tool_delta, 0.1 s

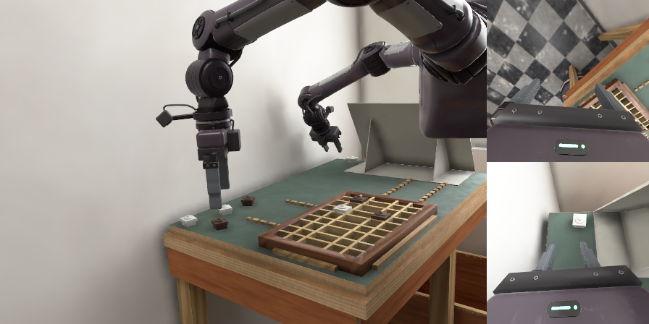R 340 359 1723, 41 75 52, 79 0 -62, 49. L -60 225 764, 0 100 0, 8 0 100, 110. Base. Camera 462, -2 22 98, 100 8 0

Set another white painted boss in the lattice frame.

R520516538492507509500 L500500500 B500500500
